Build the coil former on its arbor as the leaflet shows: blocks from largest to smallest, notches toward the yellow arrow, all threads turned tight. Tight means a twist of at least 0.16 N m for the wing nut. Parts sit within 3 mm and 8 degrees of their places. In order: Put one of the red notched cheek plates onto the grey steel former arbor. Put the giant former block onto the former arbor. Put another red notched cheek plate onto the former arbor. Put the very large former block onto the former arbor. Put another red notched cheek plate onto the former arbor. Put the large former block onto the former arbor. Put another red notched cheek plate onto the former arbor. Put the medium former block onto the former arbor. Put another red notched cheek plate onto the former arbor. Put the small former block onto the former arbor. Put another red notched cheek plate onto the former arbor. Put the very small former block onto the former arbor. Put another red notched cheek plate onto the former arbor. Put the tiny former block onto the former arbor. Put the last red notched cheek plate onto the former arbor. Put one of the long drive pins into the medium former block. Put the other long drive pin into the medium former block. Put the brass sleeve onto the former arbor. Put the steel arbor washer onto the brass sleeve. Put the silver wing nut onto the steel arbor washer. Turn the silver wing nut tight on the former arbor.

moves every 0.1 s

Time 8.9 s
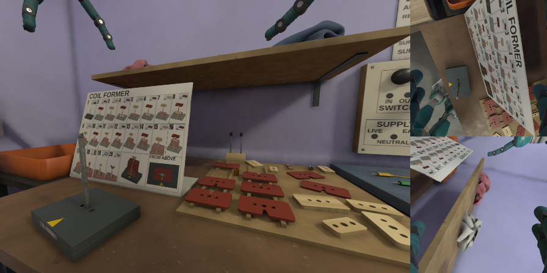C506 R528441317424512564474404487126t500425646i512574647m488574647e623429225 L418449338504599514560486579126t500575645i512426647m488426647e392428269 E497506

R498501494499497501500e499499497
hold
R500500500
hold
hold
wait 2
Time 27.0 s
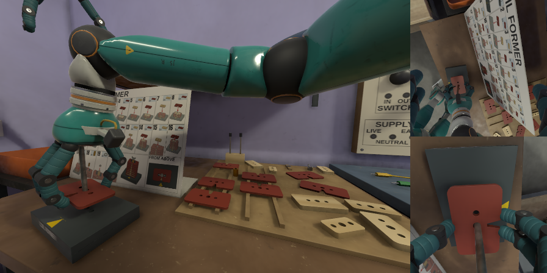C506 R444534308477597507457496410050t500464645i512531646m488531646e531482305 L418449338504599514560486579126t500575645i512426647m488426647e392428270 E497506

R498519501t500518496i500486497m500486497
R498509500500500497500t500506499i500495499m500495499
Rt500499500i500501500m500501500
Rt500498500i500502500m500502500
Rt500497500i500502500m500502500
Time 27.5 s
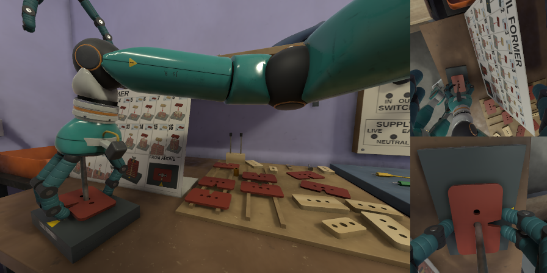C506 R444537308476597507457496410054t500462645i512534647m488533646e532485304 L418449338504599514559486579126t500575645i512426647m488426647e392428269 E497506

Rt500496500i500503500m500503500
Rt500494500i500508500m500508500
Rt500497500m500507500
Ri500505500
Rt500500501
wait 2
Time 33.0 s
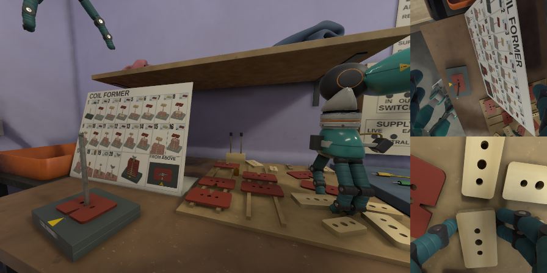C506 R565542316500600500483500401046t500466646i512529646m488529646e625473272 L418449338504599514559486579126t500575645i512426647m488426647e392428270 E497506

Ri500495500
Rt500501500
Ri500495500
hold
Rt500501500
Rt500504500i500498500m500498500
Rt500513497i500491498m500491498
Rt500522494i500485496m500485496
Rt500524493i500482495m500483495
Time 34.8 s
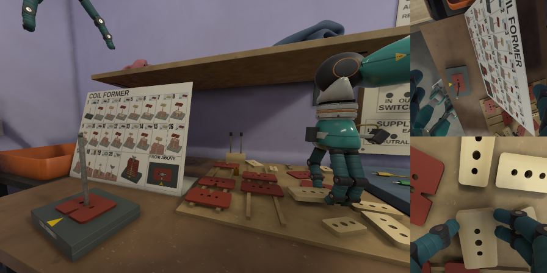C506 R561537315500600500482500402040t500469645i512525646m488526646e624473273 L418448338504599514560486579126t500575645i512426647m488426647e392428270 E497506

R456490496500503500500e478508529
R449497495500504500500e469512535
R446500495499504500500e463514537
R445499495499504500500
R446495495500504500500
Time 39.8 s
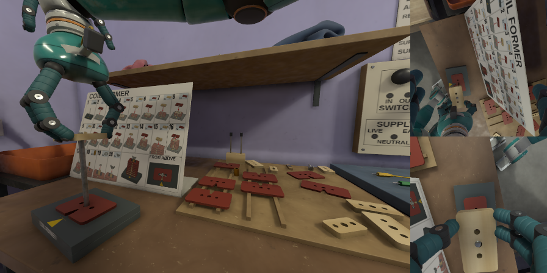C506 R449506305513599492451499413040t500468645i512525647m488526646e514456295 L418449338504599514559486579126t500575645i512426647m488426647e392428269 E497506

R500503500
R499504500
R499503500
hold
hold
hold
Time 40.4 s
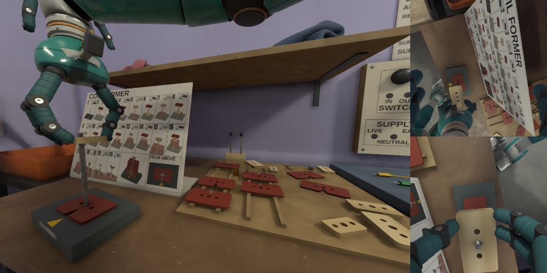C506 R449507305513599491451499413040t500468645i512525647m488526646e514457295 L418449338504599514559486579126t500575645i512426647m488426647e392428269 E497506

R500507500501500501500
R500515499501500503500
R500523499501500504500
R500526499502500505500
R501527499503500505500
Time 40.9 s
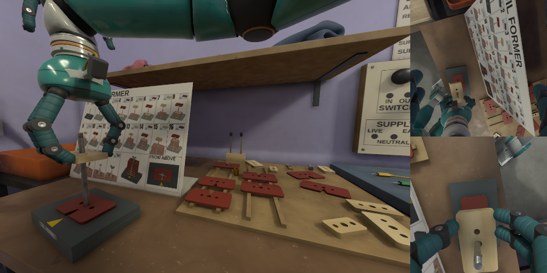C506 R449516305508599494452498413040t500468645i512525647m488526646e519461298 L418449338504599514559486579126t500575645i512426647m488426647e392428269 E497506

R501527499502500504500e511511507
R500528500501500502500e507512504
R499528500e503514502
R499527500e501515501
R499524500e501512500
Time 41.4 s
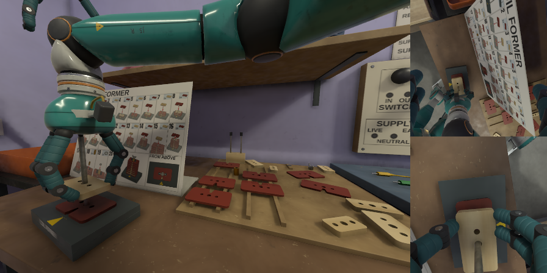C506 R449529305504600496452499412040t500468645i512525647m488526646e522467301 L418448338504599514559486579126t500575645i512426647m488426647e392427269 E497506

R500523499t500523493i500483494
R499523500t500518495i500487496m500487496
R497517500t500506499i500495499m500496499
R497506500t500499500i500501500m500501500
Rt500498500i500502500m500502500
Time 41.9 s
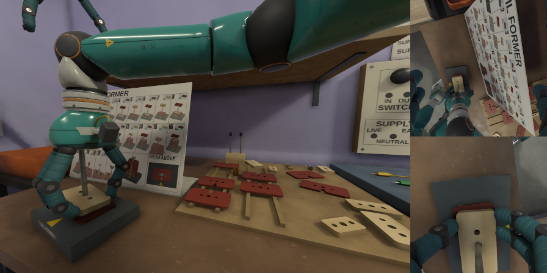C506 R449535305499600498452497412043t500467645i512526647m488527646e524470302 L418448338504599514559486579126t500575645i512426647m488426647e392428269 E497506

Rt500497500i500503500m500503500
Rt500496500i500503500m500504500
Rt500494500i500508500m500508500
Rt500498500
hold
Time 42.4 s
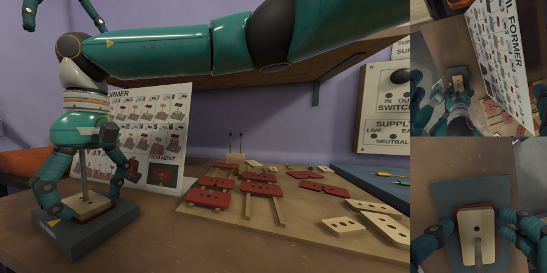C506 R449535305499600497452497412055t500462645i512534647m488534646e524470303 L418448338504599514560486579126t500575645i512426647m488426647e392428269 E497506

hold
hold
Ri500501500
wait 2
R500498499
R506491497
R520484491
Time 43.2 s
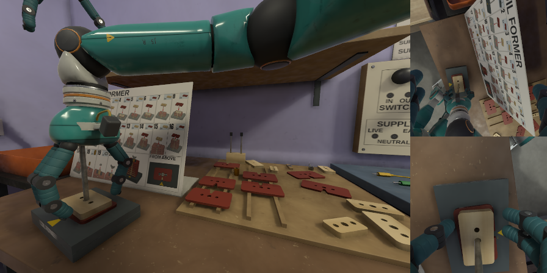C506 R452532303501600496452497412057t500462645i512536647m488536646e525469302 L418449338504599514559486579126t500575645i512426647m488426647e392427269 E497506

R534480486499498496500t500496500i500504500m500504500
R535485490500490498500
R527492497499480499500
R518497501498472500500
R513498503498469500500
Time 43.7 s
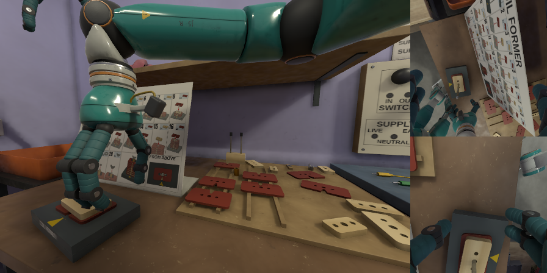C506 R466527300504600496483497402064t500459645i512540647m488540646e538465306 L418449338504599514559486579126t500575645i512426647m488426647e392427269 E497506

R511500504499467501500
R511500505499467501500
R511501506499467500500
R511501507499467501500
R511501507498467501500
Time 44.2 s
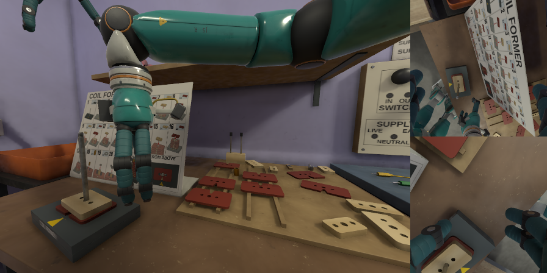C506 R472527303506600497543494410064t500459645i512540647m488540646e543467308 L418449338504599514559486579126t500575645i512426647m488426647e392428269 E497506

R511501506498467501500
R511501506498467501500
R511501506498467501500
R511501507498467500500
R511501507498467500500
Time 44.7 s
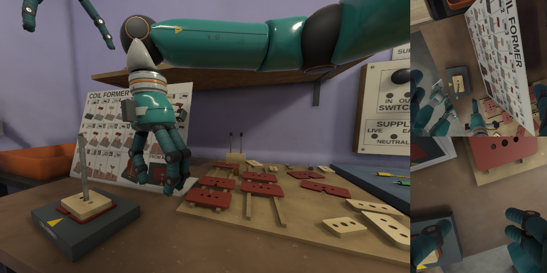C506 R478528306508600496584491447064t500459645i512540647m488540646e548469308 L418449338504599514559486579126t500575645i512426647m488426647e392428269 E497506

R511501506498467501500
R511501506498467501500
R511501507498467501500
R511501506497467501500
R511501506497467500500e509497500
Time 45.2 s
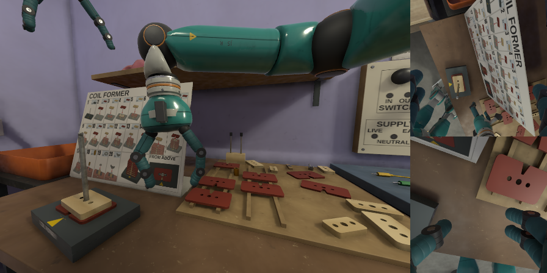C506 R485528310509599497599491513064t500459645i512540647m488540646e553470309 L418449338504599514559486579126t500575645i512426647m488426647e392428269 E497506

R511501507498467500500e509497500
R511500507497467501500
R511501506497467501500
R511501506497466501500
R511502506497467500500
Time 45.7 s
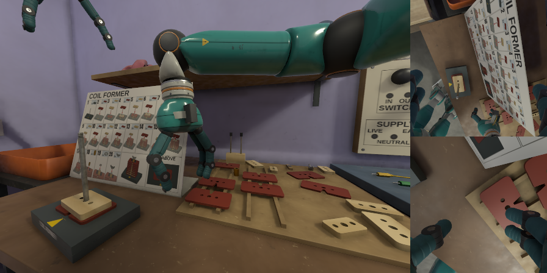C506 R491529313511599498573494569064t500459645i512540647m488540646e558470309 L418449338504599514559486579126t500575645i512426647m488426647e392428269 E497506

R510503507497467500500
R510504507497468500500
R514506508497473500500
R517509509498480500500
R516511509499489500500
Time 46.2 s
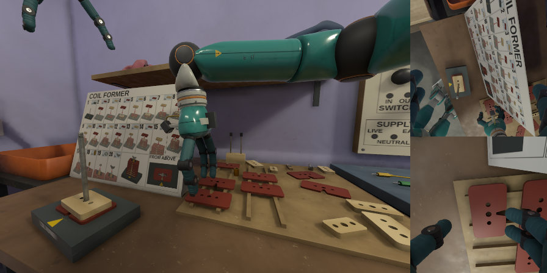C506 R498532318513599498532498595064t500459645i512540647m488540646e564472309 L418449338504599514559486579126t500575645i512426647m488426647e392428269 E497506

R514511508
R508507505
hold
hold
hold
R500504500
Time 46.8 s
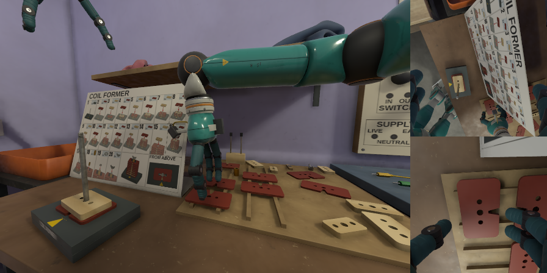C506 R501535319513599498531498595064t500459645i512540647m488540646e567474308 L418449338504599514559486579126t500575645i512426647m488426647e392428269 E497506

R500509500
R500514501
R499515501
R499513500
R500509500
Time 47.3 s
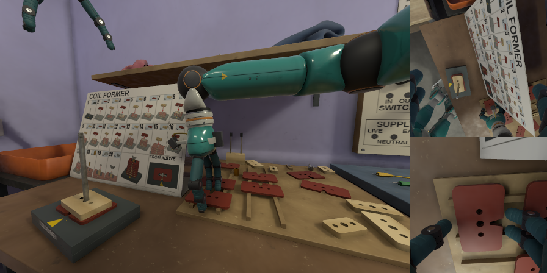C506 R501541320513599498531498595064t500459645i512540647m488540646e567477308 L418449338504599514559486579126t500575645i512426647m488426647e392428269 E497506

R500504499
R499501497
R499502498
R500503500
Rt500504500i500496500m500496500
Rt500505500i500495500m500495500
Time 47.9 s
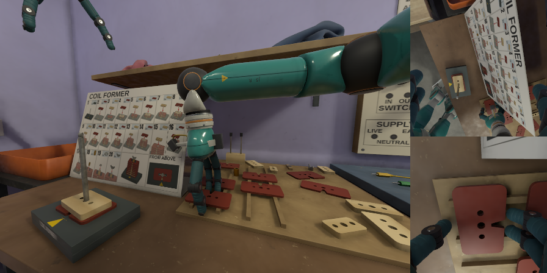C506 R501542319513599499531497595064t500459645i512541646m488539646e567478308 L418449338504599514560486579126t500575645i512426647m488426647e392428269 E497506

Rt500505500
Rt500505500i500495500m500495500
Rt500505500m500495500
Rt500500501m500500501
Rt500504500i500497501m500497500
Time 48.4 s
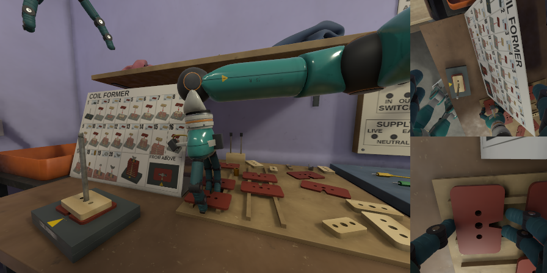C506 R501542319513599499531497595056t500464645i512539646m488535647e567478308 L418449338504599514559486579126t500575645i512426647m488426647e392428269 E497506

Rt500513497i500491499m500490498
Rt500521494i500485498m500482496
Rt500522493i500482497m500480495
Rt500522494i500483498m500477495
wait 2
R500494499
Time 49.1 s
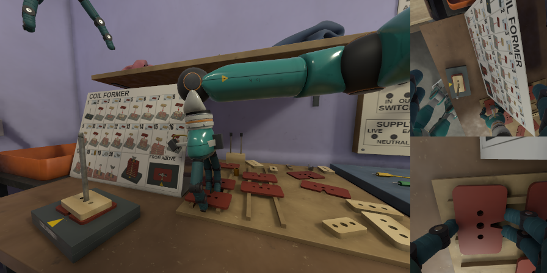C506 R501542320513599499531497595050t500468645i512536646m488535647e567478308 L418449338504599514559486579126t500575645i512426647m488426647e392428269 E497506

R499486499499501501500
R496480498500507501500
R493480495501515500500
R489483492502524501500
R487486491504530501500e492490501
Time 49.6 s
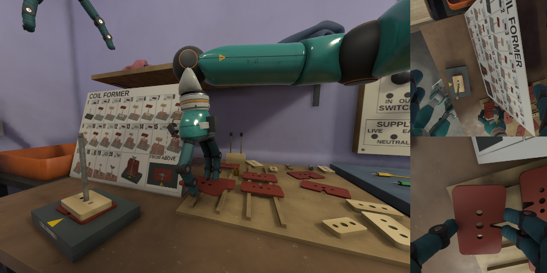C506 R497533317510599498556496583050t500468645i512535646m488534647e566474308 L418449338504599514559486579126t500575645i512426647m488426647e392428269 E497506

R487489490503532501500e491491501
R486489490503532501500
R485489490503533502500
R486489491503533502500
R486488492502532502500
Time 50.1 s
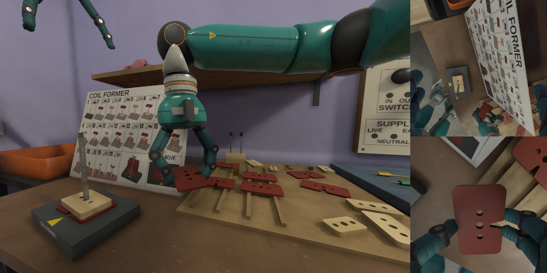C506 R489526312506600500593494535050t500468645i512535646m488534647e561469309 L418448338504599514560486579126t500575645i512426647m488426647e392427269 E497506

R486488493501532502500
R486487494501533502500
R485487495501533502500
R485487497501533502500
R486487498501533502500
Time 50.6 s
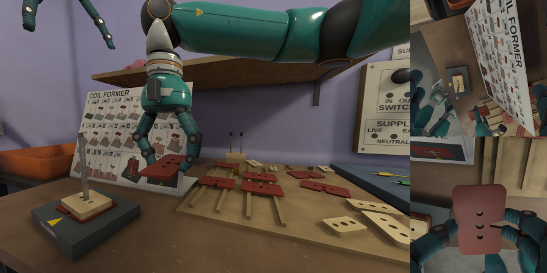C506 R481519309501600500597499475050t500468645i512535646m488534647e556466309 L418448338504599514560486579126t500575645i512426647m488426647e392427269 E497506

R486486499501532502500
R486486500500532502500
R485485501499533502500
R485486501499533502500
R485485501500533502500
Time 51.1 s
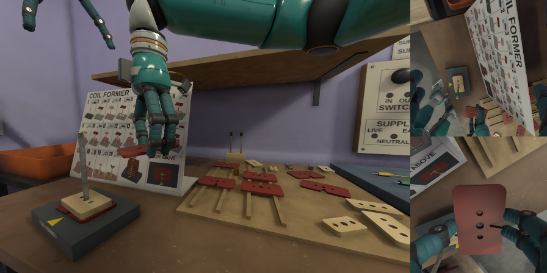C506 R473512309497600501565503424050t500468645i512535646m488534647e550461308 L418448338504599514559486579126t500575645i512426647m488426647e392427269 E497506

R486486501499532502500
R485485501499532503500
R486486501499533503500
R486486501498533503500
R485488500497532503500
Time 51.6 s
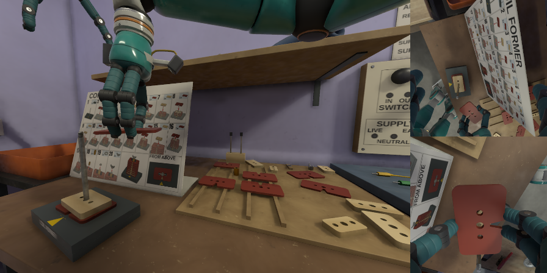C506 R466505310492600502515504401050t500468645i512535646m488534647e545456306 L418448338504599514560486579126t500575645i512426647m488426647e392427269 E497506

R484489500497532503500
R484491500498532502500
R483492499498530502500
R482493498497526503500
R475495497498516502500
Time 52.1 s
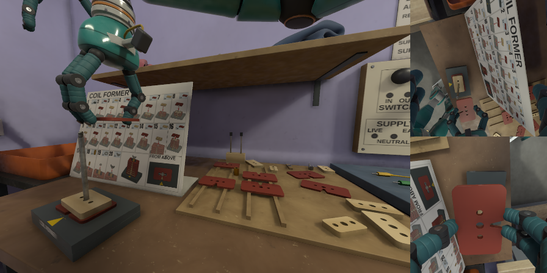C506 R457500310488599503459498409050t500468645i512535646m488534647e538452304 L418448338504599514559486579126t500575645i512426647m488426647e392427269 E497506

R469497496
R471500495
R479501496
R490501498
hold
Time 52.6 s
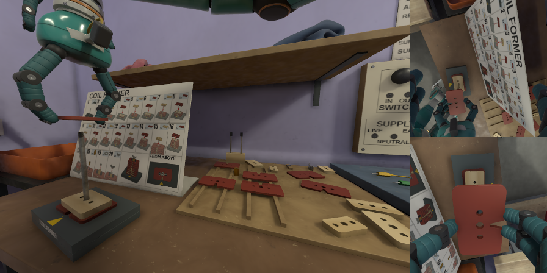C506 R444499308488599504455498411050t500468645i512535646m488534647e525451300 L418448338504599514559486579126t500575645i512426647m488426647e392427269 E497506

hold
R500500500
R500501500
R500506501499498500500
R500511502498497499500
R500512502499497499500
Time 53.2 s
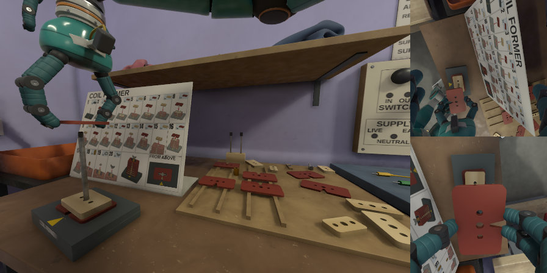C506 R444501308488599503457497410050t500468645i512535646m488534647e525453300 L418448338504599514560486579126t500575645i512426647m488426647e392427269 E497506

R500511500
R500510499
R500509500
R500510500
R500508500
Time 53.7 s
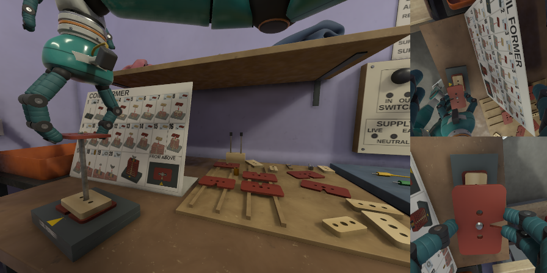C506 R444507308489599502458497409050t500467645i512535646m488534647e525456301 L418448338504599514559486579126t500575645i512426647m488426647e392427269 E497506

R500505500
hold
hold
R500502500
R500499500499500501500
hold
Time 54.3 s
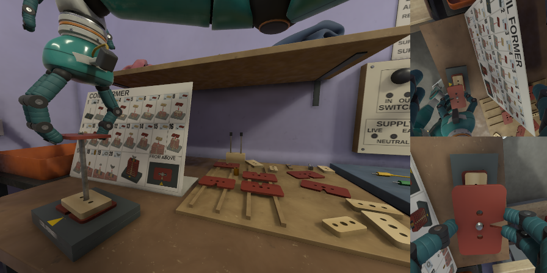C506 R444507309488599502458497409050t500467645i512535646m488534647e526456301 L418448338504599514559486579126t500575645i512426647m488426647e392428269 E497506

R500501501
R500501500
hold
R500501499
R500501499
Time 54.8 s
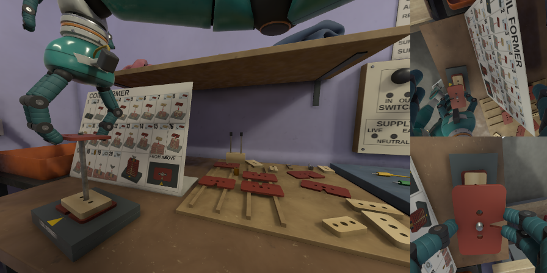C506 R444507308488599501458496409050t500467645i512535646m488534647e526456301 L418448338504599514559486579126t500575645i512426647m488426647e392427269 E497506

hold
R500501500
R500503500
R500504500
hold
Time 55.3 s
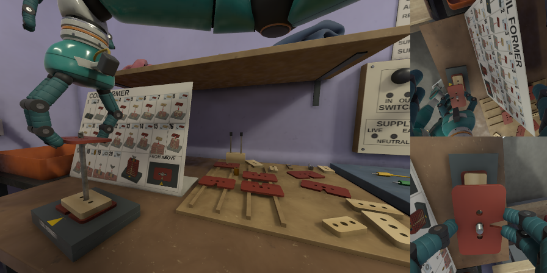C506 R444508308488599501458496409050t500467645i512535646m488534647e526457301 L418448338504599514559486579126t500575645i512426647m488426647e392427269 E497506

hold
hold
R500506500501500501500
R500513500502501502500
R500520500502501503500
R501523500502500504500
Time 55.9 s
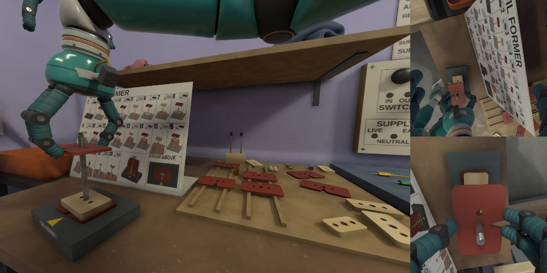C506 R444514308485599504458497409050t500467645i512535646m488534647e528459303 L418448338504599514560486579126t500575645i512426647m488426647e392427269 E497506

R501525500503500505500
R500525500503500504500
R500525500
R500525500500500501500
R500524500
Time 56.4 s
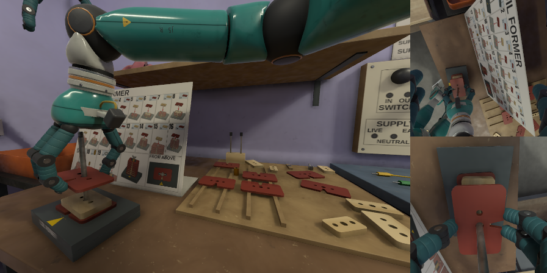C506 R444527308479598507459497409050t500467645i512535646m488534647e531467305 L418448338504599514559486579126t500575645i512426647m488426647e392427269 E497506

R500520500
R499514500
R499512500t500517496i500488498m500483496
R498507500t500506499i500496499m500494499
Rt500499500i500501500m500501500
